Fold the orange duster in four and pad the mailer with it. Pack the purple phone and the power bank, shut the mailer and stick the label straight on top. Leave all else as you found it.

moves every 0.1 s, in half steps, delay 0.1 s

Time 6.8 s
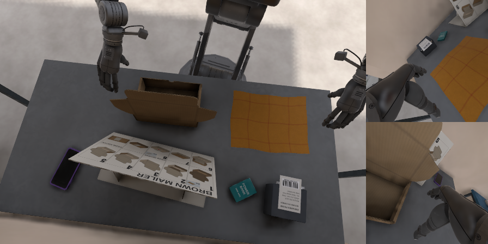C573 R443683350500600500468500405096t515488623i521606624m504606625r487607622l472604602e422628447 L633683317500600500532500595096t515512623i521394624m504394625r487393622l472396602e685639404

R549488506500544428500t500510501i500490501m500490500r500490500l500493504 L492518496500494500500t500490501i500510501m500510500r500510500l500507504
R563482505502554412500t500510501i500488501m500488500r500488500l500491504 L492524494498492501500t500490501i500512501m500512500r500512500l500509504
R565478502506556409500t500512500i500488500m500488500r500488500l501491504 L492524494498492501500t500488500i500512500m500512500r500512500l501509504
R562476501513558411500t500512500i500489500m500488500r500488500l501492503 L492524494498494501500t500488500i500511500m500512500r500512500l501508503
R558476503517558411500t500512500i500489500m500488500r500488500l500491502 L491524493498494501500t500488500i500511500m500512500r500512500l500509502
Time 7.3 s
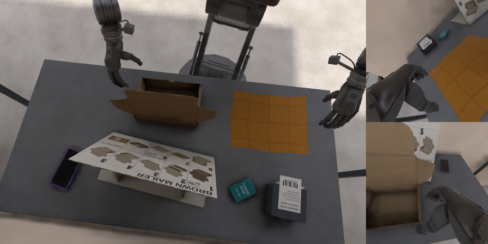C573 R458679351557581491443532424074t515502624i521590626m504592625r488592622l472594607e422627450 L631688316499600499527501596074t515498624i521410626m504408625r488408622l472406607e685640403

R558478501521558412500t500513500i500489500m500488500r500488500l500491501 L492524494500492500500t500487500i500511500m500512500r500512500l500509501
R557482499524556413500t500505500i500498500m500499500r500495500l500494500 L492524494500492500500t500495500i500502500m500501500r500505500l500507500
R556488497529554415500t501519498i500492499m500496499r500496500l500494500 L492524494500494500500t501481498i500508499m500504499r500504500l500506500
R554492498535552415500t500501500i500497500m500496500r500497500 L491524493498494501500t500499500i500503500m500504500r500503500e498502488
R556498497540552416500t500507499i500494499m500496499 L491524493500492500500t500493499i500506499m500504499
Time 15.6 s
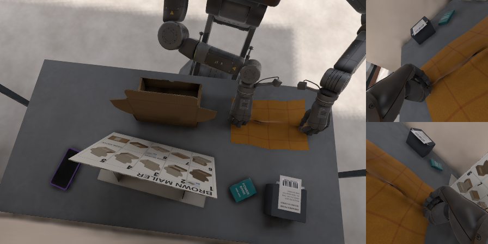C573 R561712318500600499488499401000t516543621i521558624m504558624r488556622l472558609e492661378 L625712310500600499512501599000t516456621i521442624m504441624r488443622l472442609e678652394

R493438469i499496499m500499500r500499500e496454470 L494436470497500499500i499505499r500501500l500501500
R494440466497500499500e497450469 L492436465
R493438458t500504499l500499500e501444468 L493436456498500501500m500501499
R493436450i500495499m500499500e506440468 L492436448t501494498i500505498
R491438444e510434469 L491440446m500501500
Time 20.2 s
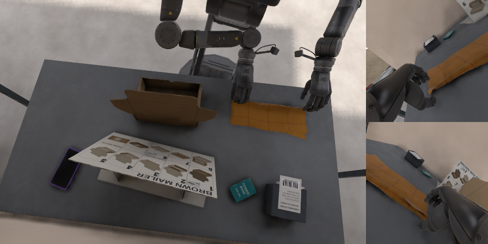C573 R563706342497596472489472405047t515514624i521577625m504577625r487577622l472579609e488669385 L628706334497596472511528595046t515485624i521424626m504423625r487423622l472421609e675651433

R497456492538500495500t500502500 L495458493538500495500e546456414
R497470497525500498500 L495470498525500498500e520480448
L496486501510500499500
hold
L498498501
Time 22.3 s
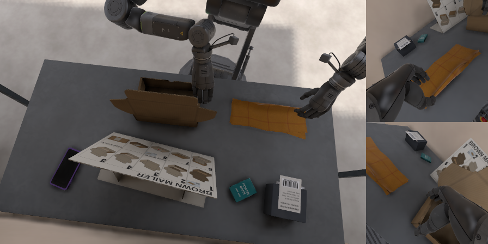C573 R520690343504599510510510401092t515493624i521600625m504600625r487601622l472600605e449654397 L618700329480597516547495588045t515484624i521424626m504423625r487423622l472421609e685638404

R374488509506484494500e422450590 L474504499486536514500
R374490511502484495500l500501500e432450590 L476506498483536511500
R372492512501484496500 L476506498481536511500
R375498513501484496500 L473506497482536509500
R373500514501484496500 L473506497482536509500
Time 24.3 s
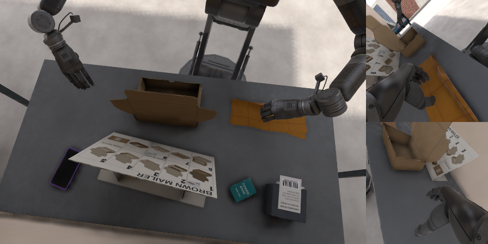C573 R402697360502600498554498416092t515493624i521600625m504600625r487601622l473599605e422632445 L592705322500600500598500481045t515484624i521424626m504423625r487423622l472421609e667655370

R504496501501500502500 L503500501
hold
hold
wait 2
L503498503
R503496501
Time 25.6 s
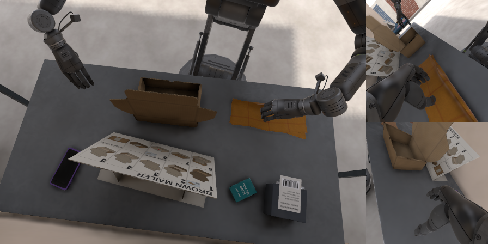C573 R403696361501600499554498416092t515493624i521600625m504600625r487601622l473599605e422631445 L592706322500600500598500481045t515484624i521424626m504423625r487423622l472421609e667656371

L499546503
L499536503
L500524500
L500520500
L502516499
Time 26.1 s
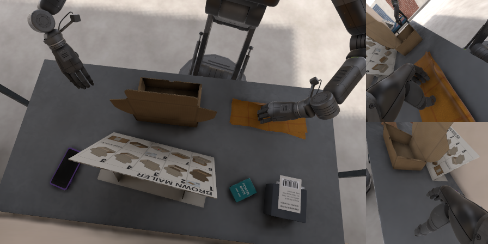C573 R403696361501600499554498416092t515493624i521600625m504600625r487601622l473599605e422631445 L592714322500600501598500481045t515484624i521424626m504423625r487423622l472421609e665659372

hold
L502506499i500499500
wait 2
Lt500499500i500501500r500503500l500504500
Lt500493500i500504500m500501500r500506500l500506500
L502508499t500488498i500506499m500503499
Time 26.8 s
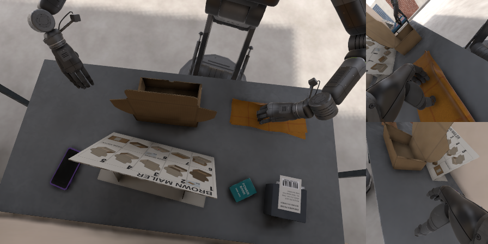C573 R403696361501600499554498416092t515493624i521600625m504600625r487601622l473599605e422631445 L592715322500600500598500481045t515484624i521424625m504424625r487425622l472423609e665659372

Lt501485498i500508499m500504500l500503500
Lt501487498i500508499m500504500r500503500l500503500
Lt501491499i500507499m500504500r500503500l500503500
Li500506499m500504500r500504500l500504500
Lt500499500i500504500r500504500l500504500
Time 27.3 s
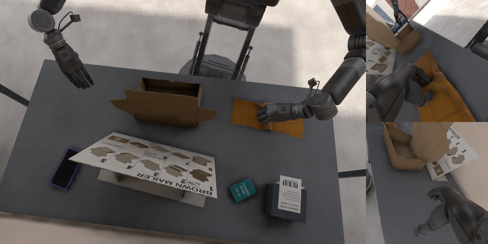C573 R403696361501600499554498416092t515493624i521600625m504600625r487601622l473599605e422631445 L591715322499600500598501481021t516467622i521432624m504430624r487431622l472429609e665660372

Lt500498500i500504500m500503500r500504500l500504500
Lt499500500r500503500l500504500
Lt500496499i500505499m500503500r500503500
Lt500495499i500505499m500503500l500503500
Lt500495499r500502500
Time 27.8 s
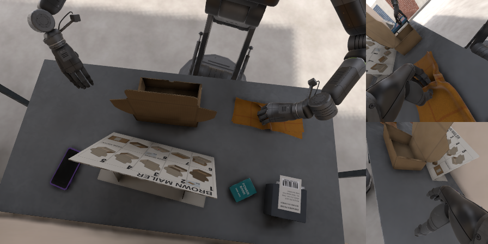C573 R403696361501600499554498416092t515493624i521600625m504600625r487601622l473599605e422631445 L591715322499600500598501481014t516465622i521437624m504435624r487437622l472435609e665660372

Lt500496499i500504500m500502500r500502500
Lt500496499m500502500r500502500l500502500
Li500503500r500502500
Lt500497500i500503500m500502501r500502500l500502500
Lr500502500l501502500
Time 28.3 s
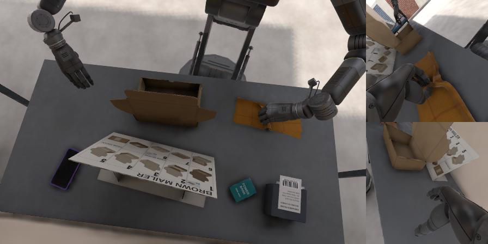C573 R403696361501600499554498416092t515493624i521600625m504600625r487601622l473599605e422631445 L591715322499600500598501481005t516460621i521441624m505438624r487440622l472438609e665660372

Lt500497499i500503499m500502500r500502500
Lt500496499i500504499m500502500r500503500l500503500
Lm500502500
hold
Lt500496499i499504499m500502500
Lt500495499i499505499r500501500l500501500
hold
Lm500502500r500501500
Lt500494498i500506499m500503500r500502500l500501500
L504502499
L504482499m500503499l501501500
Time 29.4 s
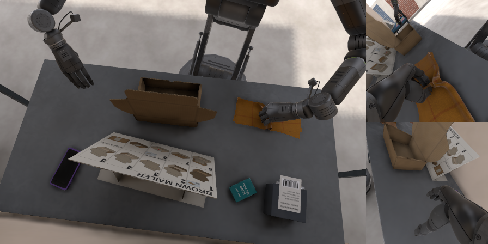C573 R403696361501600499554498416092t515493624i521600625m504600625r487601622l473599605e422631445 L591715322499600500598501481002t516459622i521442625m504441625r487444622l472443609e665659372

L504456499t501493498i500507498m500503499r500502499l501502500
L504432499t501492498
L502420499m500503499
L500412500t500491497r500501500l500501500
L496406501i499508498r500501500
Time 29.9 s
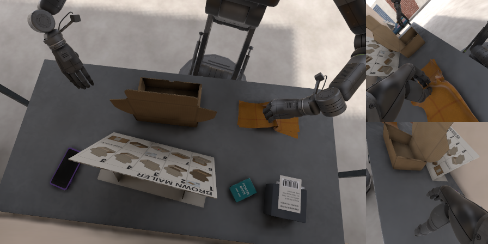C573 R403696361501600499554498416092t515493624i521600625m504600625r487601622l473599605e422631445 L592704322500600500598500481001t516459623i521443625m504443625r487447621l473445609e667655370

L484420504m500503499l500501500
L468436505501500502500r500501500
L440462511501498504500t500490497i500508497m500504499r500501500l500501500
L418484514501496504500
L406496517501496504500r500501500l500501500
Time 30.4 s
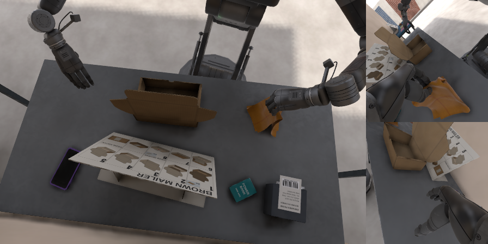C573 R403696361501600499554498416092t515493624i521600625m504600625r487601622l473599605e422631445 L583686324498600501598502482001t516460623i521443626m504443625r487448621l473446609e663654363

L404496517499496504500i499509497m500504499r500501500l500501500
L407496519499496504500
L407496519500496506500t501489496r500501500l500501500
L407496519500496506500m500504498
L407496519499496504500r500501500
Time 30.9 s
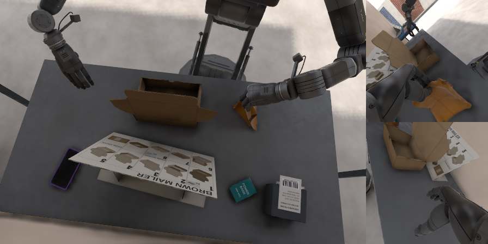C573 R403696361501600499554498416092t515493624i521600625m504600625r487601622l473599605e422631445 L558685328495600501599505485001t516460623i521443626m504444625r487449622l472448609e647663356

L407496519499496504500
L407496519499496504500
L411500517501498504500
L414504516
L417506513
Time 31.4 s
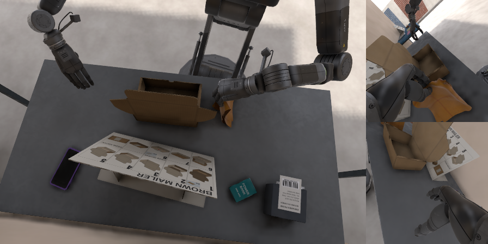C573 R403696361501600499554498416092t515493624i521600625m504600625r487601622l473599605e422631445 L537685332493600501599508488001t516460623i521443626m504444625r487450622l472448609e631667351

L415508511499500503500
L417510513
L419512512
L424518512499498503500
L429522510499498504500
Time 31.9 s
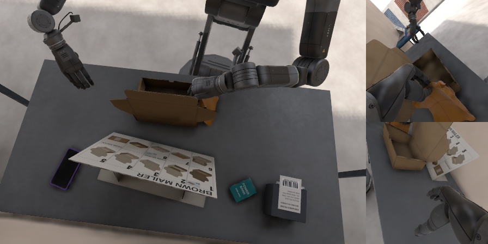C573 R403696360501600499554498416092t515493624i521600625m504600625r487601622l473599605e422631445 L513688335492600502599508488001t516459623i521443626m504444625r487450622l472448609e608670348

L436528510500500506500
L439530509501500508500
L442534510501500508500
L443536508501500508500
L443536508499500509500
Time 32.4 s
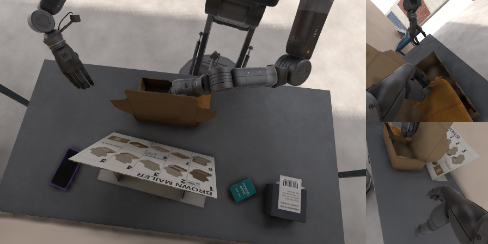C573 R403696360501600499554498416092t515493624i521600625m504600625r487601622l473599605e422631445 L496696336487599502598513488001t516459623i521443626m504444625r487450622l472448609e596672352

L444536509499500509500
L450532509501500508500
L456528507501500508500
L460526506501500508500
L460528506499500509500
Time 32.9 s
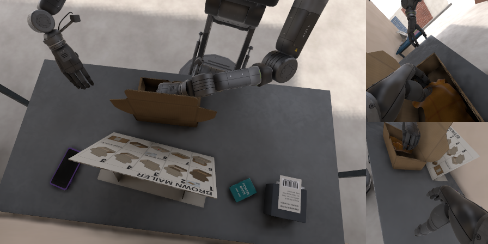C573 R403696360501600499554498416092t515493624i521600625m504600625r487601622l473599605e422631445 L482705338480598503597520488001t516459623i521443626m504444625r487450622l472448609e587673356

L460528506501498508500e469496513
L462524507501498508500e473490503
L478514504500500506500
L494506500
hold
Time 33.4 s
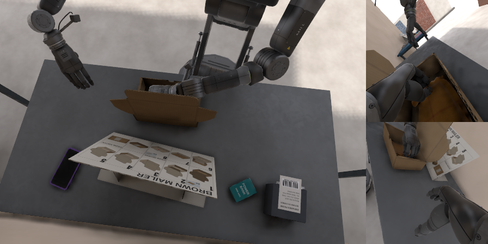C573 R402696360501600499554498416092t515493624i521600625m504600625r487601622l473599605e422631445 L473711339475597503596525489001t516459623i521443626m504444625r487450622l472448609e582672357

hold
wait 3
L503496501
hold
hold
hold
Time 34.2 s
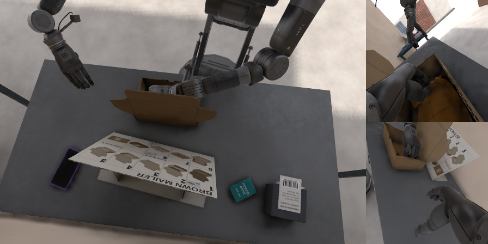C573 R403696360501600499554498416092t515493624i521600625m504600625r487601622l473599605e422631445 L473711339475597503596526489001t516459623i521443626m504444625r487450622l472448609e582672357

L503496501t500491497i500507497m500502499r500498500l500498500
Lt500502499i500499499m500495500r500490501l498491501e503492490
L503494501t499514501i500489500m500487500r500482501l499484501
Lt499519501i500485500m500485500r500481500l500485500e503488486
L503494501r500488499l501490499
L503492501r500494499l501492499
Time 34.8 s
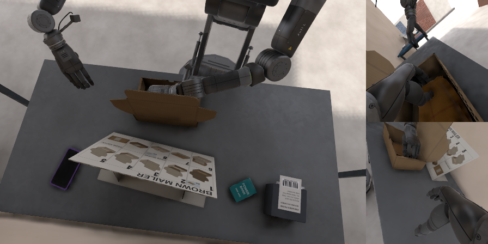C573 R403696360501600499554498416092t515493624i521600625m504600625r487601622l473599605e422631445 L473710339475597503596525489031t515476624i521430626m504429625r487430622l472431610e583670355

L503482501
L503472501
L503460501
L503454501
L502434506
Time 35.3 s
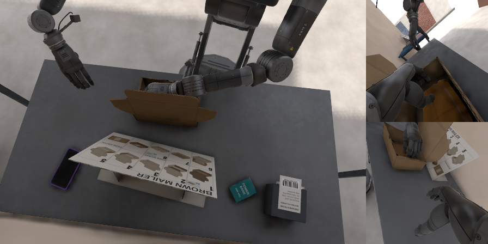C573 R403696360501600499554498416092t515493624i521600625m504600625r487601622l473599605e422631445 L473704339475597503596526489035t515478624i521428626m504428625r487428621l472426609e583669354

L503416509
L504406511
L505410513
L503442509
L502474506
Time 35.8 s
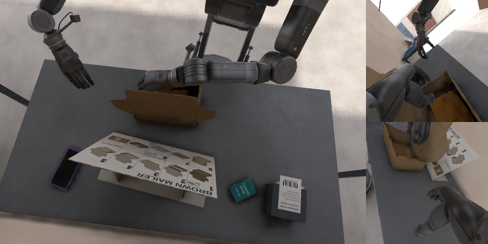C573 R403696360501600499554498416092t515493624i521600625m504600625r487601622l473599605e422631445 L474685341475597503596526489036t515478624i521428626m504428625r487428621l472426609e583664349

L501496502
hold
hold
L552498492501492504500t500506500i500495500m500495500r500494500l500494500
L602498483502484506500t500511500i500489500m500489500r500489500l501491500
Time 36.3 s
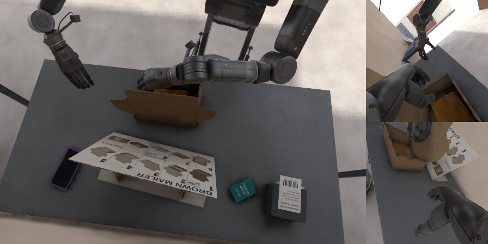C573 R402696360501600499554498416092t515493624i521600625m504600625r487601622l473599605e422631445 L476683341474596503596526490038t515479624i521427626m504427625r487426621l472424609e586665348

L632498478500480506500t500516500i500485500m500484500r500485500l501487500
L630498483500480506500t500517500i500483500m501483500r500483500l500487498
L628500484501480504500t500518500i500483500m501483500r500485500l500487496
L626502483501482502500t500518499i500486500m500483500r500486500l500487495
L626502478501482502500i500491499m500487499r500487500l500490496
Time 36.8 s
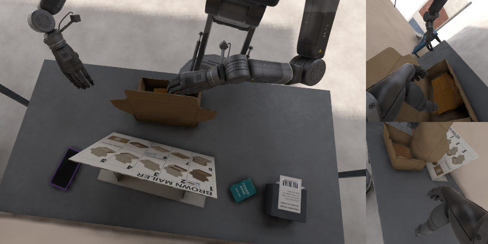C573 R403696361501600499554498416092t515493624i521600625m504600625r487601622l473599605e422631445 L508683336469595498595531507090t515506624i521401626m504401626r487402622l473403606e618672351

L627502476500480500500i500494499m500493500l500494497
L625502470500478500500i500496499l499496498
L621502463499478498500
L618504456499476498500
L613502449499476496500
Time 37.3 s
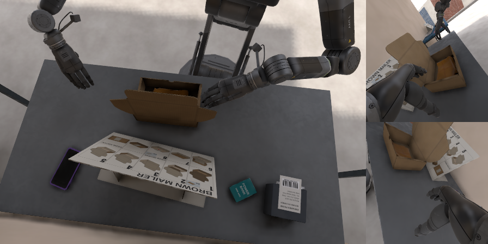C573 R403696361501600499554498416092t515493624i521600625m504600625r487601622l473599605e422631445 L539684328470595492592531525096t515512623i521394624m504394626r487393622l472396602e647667360

L610502439501476496500
L605502431501474496500
R502498499 L601502421501472496500
L596502419501472496500
L595500415501474497500
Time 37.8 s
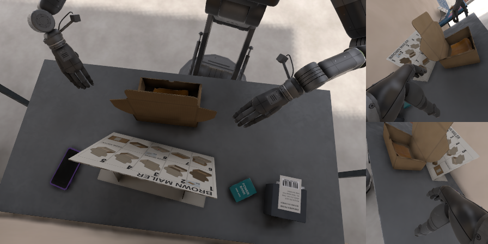C573 R403696361501600499554498416092t515493624i521600625m504600625r487601622l473599605e422631445 L566685311476596486585528545096t515512623i521394624m504394626r487393622l472395602e665655367

L592502414501474497500
L594502413502472499500
L589502421504474499500
L560500449502482499500
L523498481
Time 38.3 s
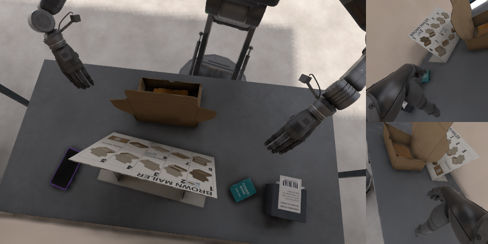C573 R403696360501600499554498416092t515493624i521600625m504600625r487601622l473599605e422631445 L587686292480597484573526563096t515512623i521394624m504394626r487393622l472396602e671647368

hold
hold
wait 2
L500500500
hold
L500500500
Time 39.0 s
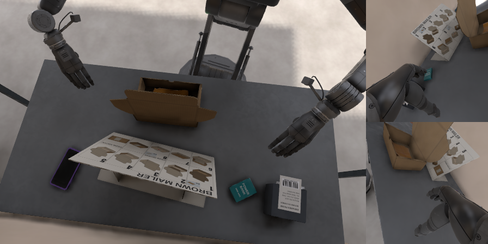C573 R403696360501600499554498416092t515493624i521600625m504600625r487601622l473599605e422631445 L588686291480597483573526563096t515512623i521394624m504394626r487393622l472395602e671647368

L500500500
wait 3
B501495506
B503486515
B505476527
B507466536
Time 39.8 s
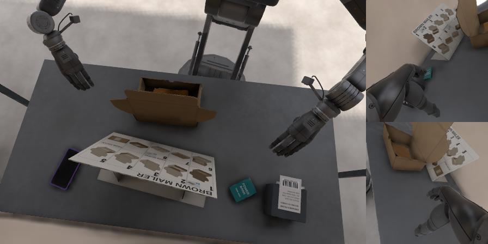C573 R403695358501600499556498417092t515493624i521600625m504600625r487601622l473599605e419631443 L589686292480596483572526565096t515512623i521394624m504394626r487393622l472395602e669647371

B509458546
B511452553
B512446559
B514441564
B515440566
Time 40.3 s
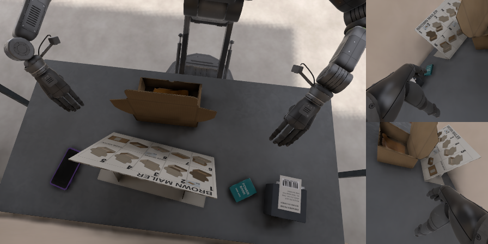C573 R392696330501600499572498430092t515493624i521600625m504600625r487601622l473599605e389631413 L588686303484597479557526578096t515512623i521394624m504394626r487393622l472395602e649647400

B515440568
B515440567
B514442564
B512447558
B511452553
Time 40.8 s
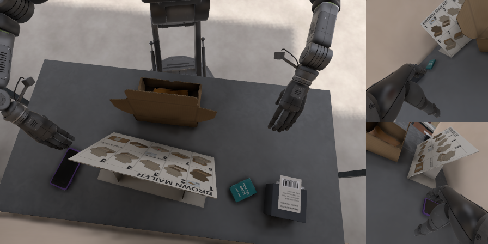C573 R388696293502600499587498450092t515493624i521600625m504600625r487601622l473599605e366631373 L584686316491597476536526590096t515512623i521394624m504394626r487393622l472395602e621647424

B510459546
B507468536
B505477526
B503486515
hold
